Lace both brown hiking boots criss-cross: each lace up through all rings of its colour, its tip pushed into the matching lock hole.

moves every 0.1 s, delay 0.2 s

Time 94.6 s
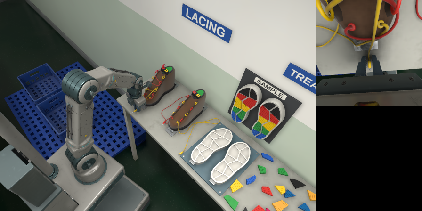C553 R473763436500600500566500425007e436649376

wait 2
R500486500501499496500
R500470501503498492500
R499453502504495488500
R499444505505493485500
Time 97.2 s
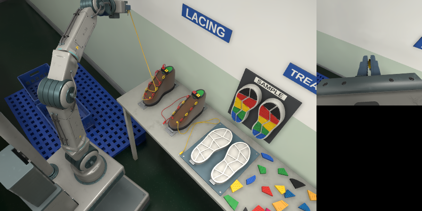C553 R468638497545541579589478461007e421646370

R500489512502498494500
R501512505496497493500
R504535498489495490500
R507551494484493487500
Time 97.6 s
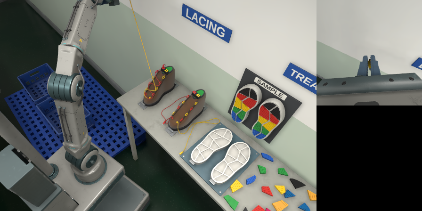C553 R467632503545534583588471464007e424647374

R508560492480492485500
R507563491479491484500
R508564490478489484500
R508563488478488485500
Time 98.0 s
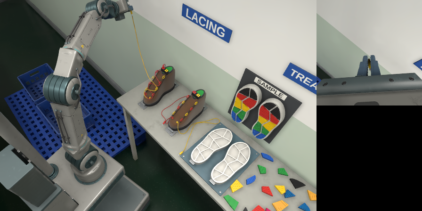C553 R470656500544546577582445485007e422646370

R508562486479488486500
R508562485479487486500
R509562484479486486500
R509562485479485487500
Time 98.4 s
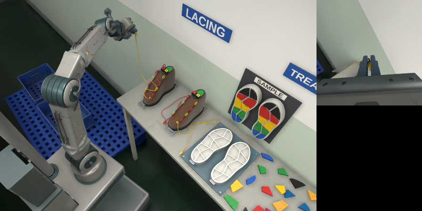C553 R473683494542560568568430520007e422646369

R509562485479485487500
R509561484479486487500
R510559482479488487500
R512554481481491488500e514503512
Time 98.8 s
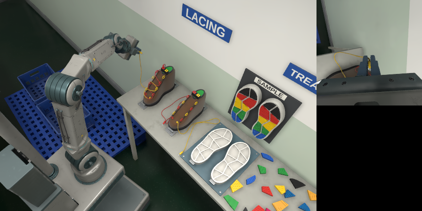C553 R477709487541572557546430555007e425646372

R515543479488497491500
R519531478495502494500
R517521479498503497500
R516515482499503498500
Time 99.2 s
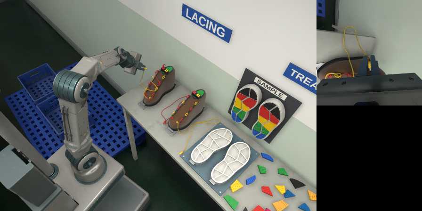C553 R483729478547575546533437570007e429647375

R510507489
R503502496
hold
hold
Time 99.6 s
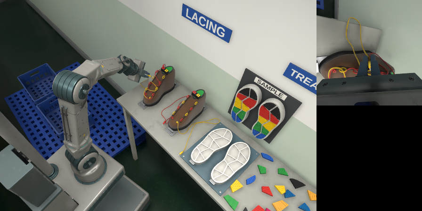C553 R487733473550575544534437570007e429647374

hold
hold
R501500500
R502501499
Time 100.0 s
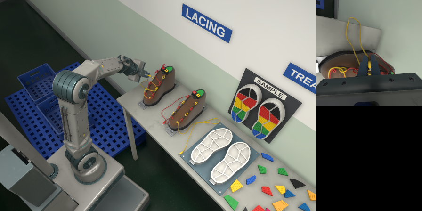C553 R487733473550575544534437570007e429647374

R503501497
R504500497
R505498497
R505498497
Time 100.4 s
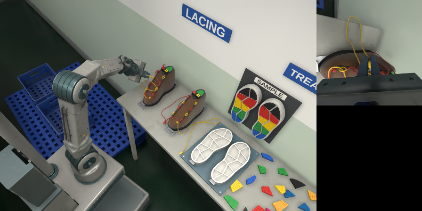C553 R488733473550575544534437570007e429647374

R504499496
R504499496
R505499497
R505499497
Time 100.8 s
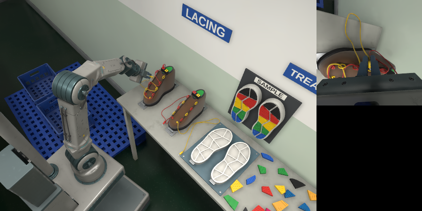C553 R490732471550575544534437570007e429647373

R505500497
R505500496
hold
hold
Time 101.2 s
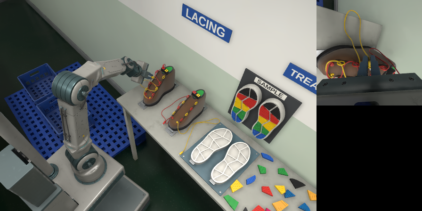C553 R492732470550575544534437570007e429647373

hold
hold
hold
R500500500500499500518
hold
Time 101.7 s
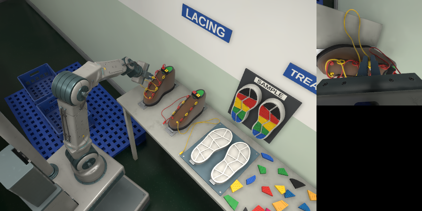C553 R492732470550575544534437570007e429647373

R500500500500500500500
hold
R503498498504506503500
R507495494512518511500
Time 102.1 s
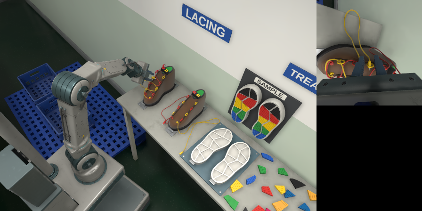C553 R492732470550575544533437570025e429647373

R510495491514521513500
R511500490508513508500
R509503492
R505502496
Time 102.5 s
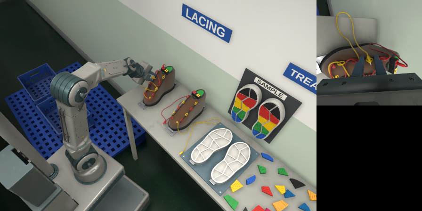C553 R496731466550575544556434550025e428646371

R501500499500500500475
hold
hold
hold
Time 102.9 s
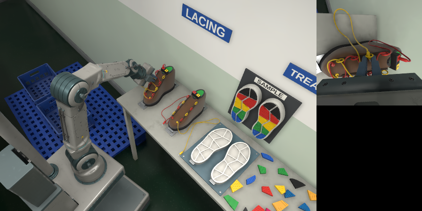C553 R497731465550575544557434549007e429646371

hold
hold
hold
hold
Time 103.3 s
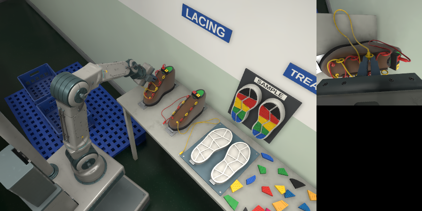C553 R497731465550575544557434549007e429646371

R505499493
R509496486500501501500
R502490483502507506500
R489486483503513513500
R478491480502519518500
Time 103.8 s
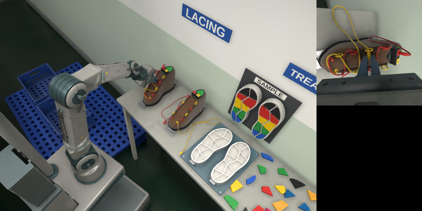C553 R499729461549576543561435546007e427646368

R473501475502524521500
R470514472501528523500
R470523471500531524500
R470528471499533523500
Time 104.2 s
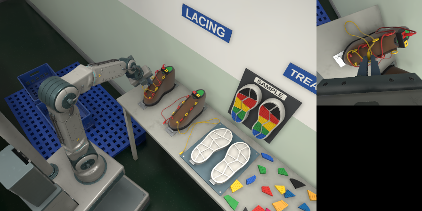C553 R488729451537587531588456518007e420645363

R470529470498534521500
R470529470497534520500
R471530471496534519500
R473533474494535517500
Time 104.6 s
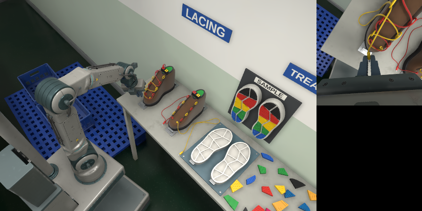C553 R475741438519597516595486472007e419645363

R477535477493534514500
R485532485494527510500
R493526494496519506500
R504519504498510503500
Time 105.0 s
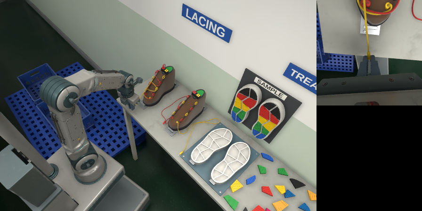C553 R465755429502600502573500432007e424645366

R511514510499504501500
R509507508
R503502503500500499510
R500500500500499499508
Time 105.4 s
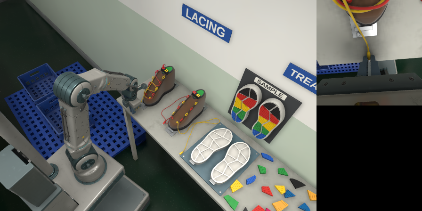C553 R467762432499600500566500425007e432647372

hold
hold
R502499501
R510499509
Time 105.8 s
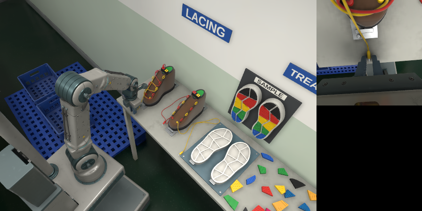C553 R467762432500600499566500425015e432647372

R518499516
R514502513
R505504505
R500503500501500500500
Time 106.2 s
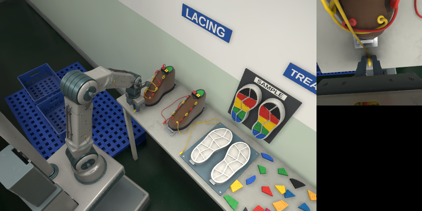C553 R473762436500600499566500425015e436649376

hold
R500500500
hold
hold
